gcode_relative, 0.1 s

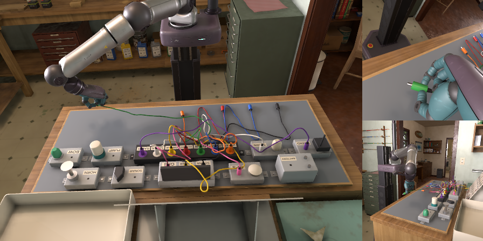R 446 -369 999, -3 -9 -100, -53 85 -6, 2, tips 17 34 106, 19 58 107, 7 45 62, -10 42 56, -22 41 51. Base. Camera 1318 31 1708, -73 -5 -68, 0 100 -6

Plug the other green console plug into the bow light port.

G91 G1 X-0.8 Y-8.3 Z-1.8 A0.6 B0.3 C0.4 S0.0
